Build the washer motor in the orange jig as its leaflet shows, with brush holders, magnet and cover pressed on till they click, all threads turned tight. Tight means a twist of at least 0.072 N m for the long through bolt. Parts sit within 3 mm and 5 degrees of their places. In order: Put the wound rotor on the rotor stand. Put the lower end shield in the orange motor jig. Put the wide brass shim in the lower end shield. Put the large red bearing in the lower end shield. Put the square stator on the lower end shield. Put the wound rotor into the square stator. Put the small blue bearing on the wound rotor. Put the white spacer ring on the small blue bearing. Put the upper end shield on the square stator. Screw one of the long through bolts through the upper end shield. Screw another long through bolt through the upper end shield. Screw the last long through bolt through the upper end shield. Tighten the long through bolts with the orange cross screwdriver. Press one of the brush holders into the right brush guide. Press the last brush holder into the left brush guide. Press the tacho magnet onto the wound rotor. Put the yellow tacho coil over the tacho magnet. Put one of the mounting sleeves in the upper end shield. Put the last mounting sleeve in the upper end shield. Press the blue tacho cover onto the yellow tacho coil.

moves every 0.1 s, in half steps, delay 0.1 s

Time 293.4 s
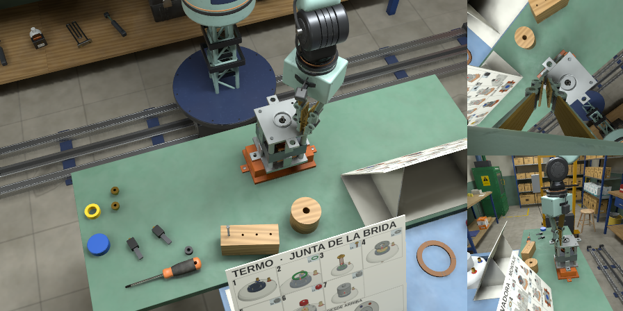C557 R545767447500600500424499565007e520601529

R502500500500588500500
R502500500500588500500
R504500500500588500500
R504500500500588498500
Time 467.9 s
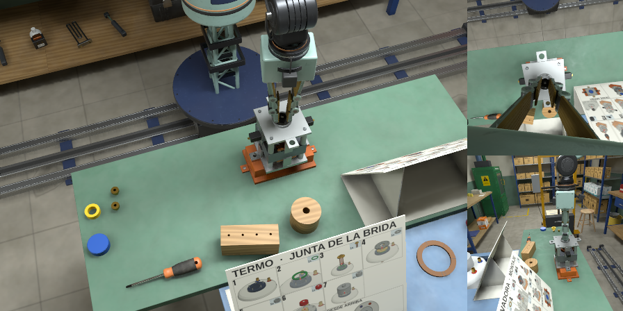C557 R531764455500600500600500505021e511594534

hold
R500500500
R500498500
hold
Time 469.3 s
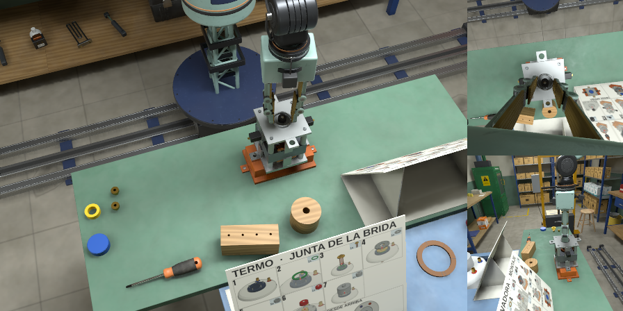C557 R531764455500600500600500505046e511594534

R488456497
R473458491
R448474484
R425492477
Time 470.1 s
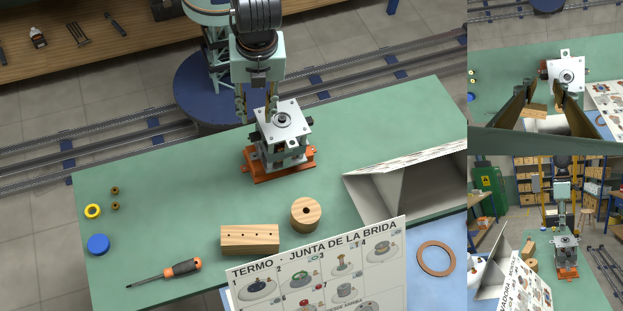C557 R511758449501600500600499505046e499592534

R400542470
R400542470
R399542468
R398542470
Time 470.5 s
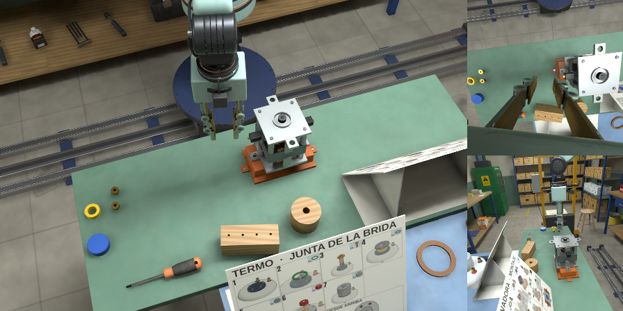C557 R490766442501600501600499505046e487599526

R397544468
R399544468
R401542468
R400542470
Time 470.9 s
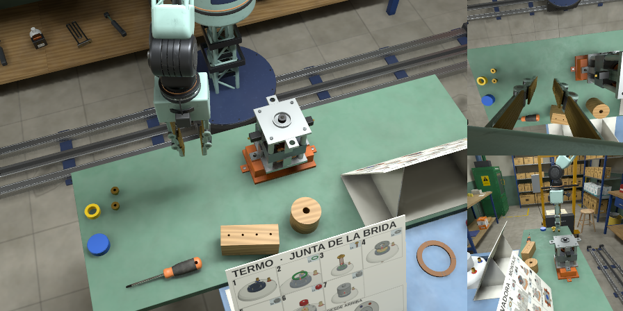C557 R470775435501600501600499505046e475608519

R397542468
R399544468
R402542470
R399542468
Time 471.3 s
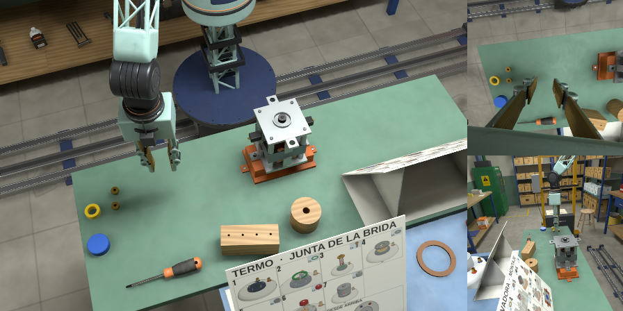C557 R449783429501600501600499505046e462618512

R397544468
R399544468
R399544468
R399542468
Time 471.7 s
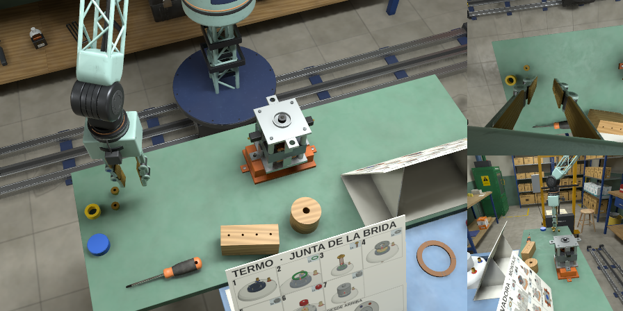C557 R426793422501600501600499505046e446633506

R404542470
R410538471
R424534475
R437528480
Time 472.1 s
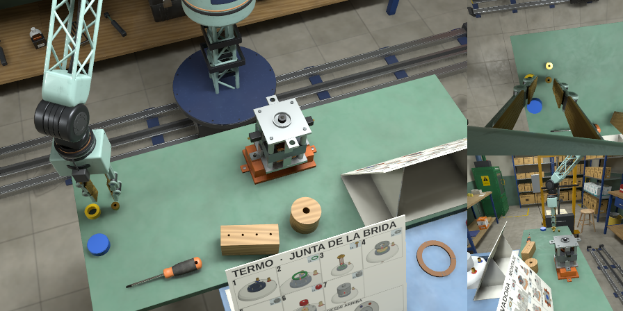C557 R409800416501600502600499505046e437643503

R458518487
R472512489
R487504496
hold
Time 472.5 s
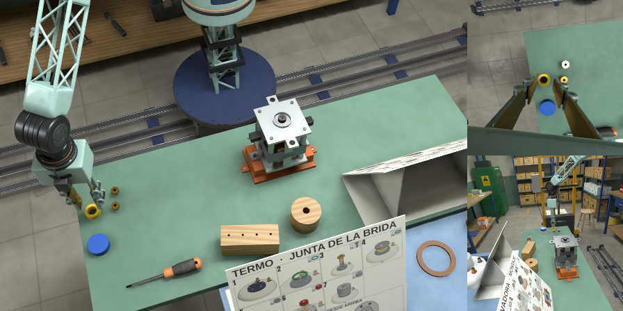C557 R399804413501600501600499505046e431650502

hold
R502500500
hold
hold
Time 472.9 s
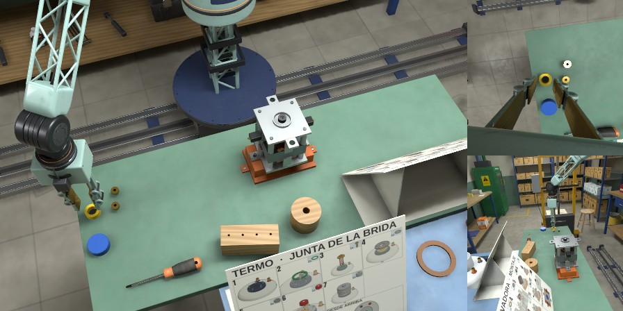C557 R398805413500600500600500505046e432650502

R500506500500500500516
R500512498
R500516498
R502516500
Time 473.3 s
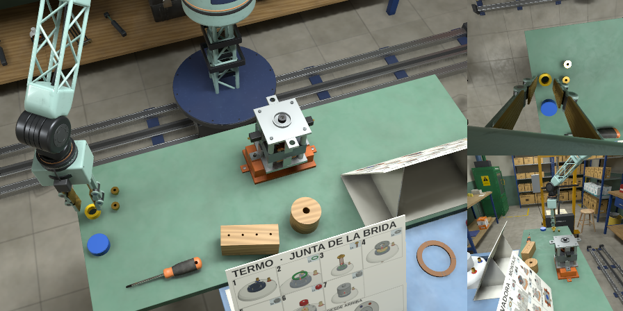C557 R398806413500600500600500505048e431651502

R502524500
R502532500
R500530498
R500522500
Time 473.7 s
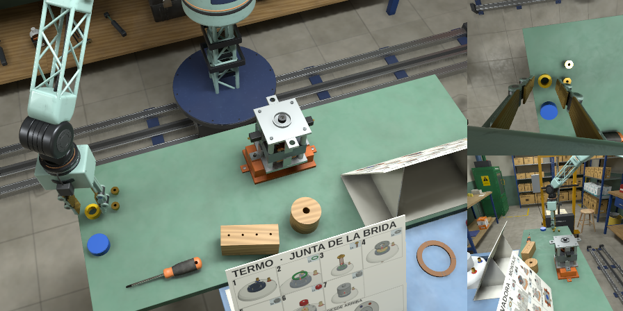C557 R399811413500600500600500505062e431654500

hold
hold
hold
R500500500
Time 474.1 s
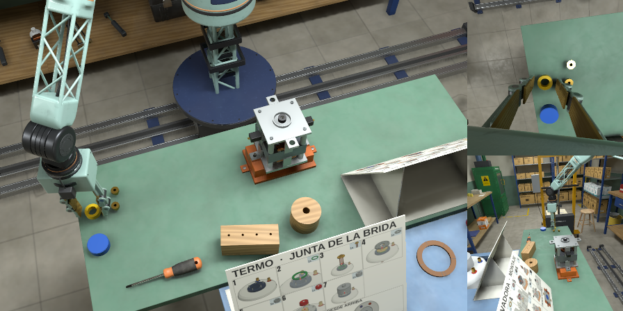C557 R399814413500600500600500505062e431656500

hold
R500502500
R500502500
hold
